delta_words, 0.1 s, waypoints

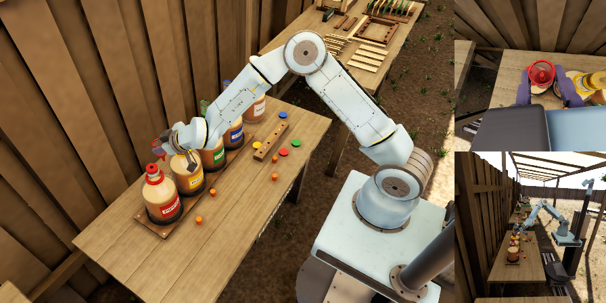R -235 692 648, -80 56 24, 28 0 96, 34. Base. Camera 1050, -2 74 67, 100 3 0

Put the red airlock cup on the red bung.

R left 36 up 2 near 19 tipaway 1 cw 5 tipleft 3 close 14 B500500500
